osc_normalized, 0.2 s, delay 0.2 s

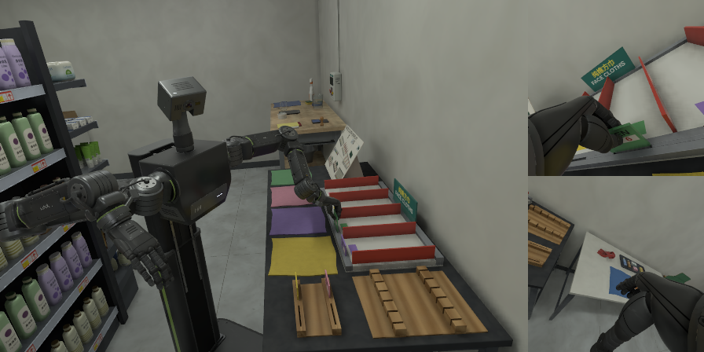R 359 -441 377, 0 0 -100, 100 0 0, 81, tips 13 -10 103, 18 89 104, 3 90 105, -11 90 102, -24 88 86. L 438 401 79, 16 8 -98, -59 -79 -16, 0, tips 8 -35 104, 17 -42 105, 4 -48 107, -12 -58 104, -23 -64 91. Base. Camera 881 -773 782, -52 77 -37, 85 52 -10

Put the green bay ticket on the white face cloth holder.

[0.000, 0.000, 0.000, 0.000, 0.000, 0.000, -1.00, 0.000, 0.000, 0.000, 0.000, 0.000, 0.000, 0.000, 0.000, 0.000, 0.000, 0.000, 0.000, 0.000, 0.000, 0.000, 0.001, 0.002, -0.028, 0.000, 0.000, 0.000, 1.00, 0.000, 0.000, 0.000, 0.000, 0.000, 0.000, 0.000, 0.000, 0.000, 0.000, 0.000, 0.000, 0.000, 0.000, 0.000, 0.000, 0.000, 0.000]
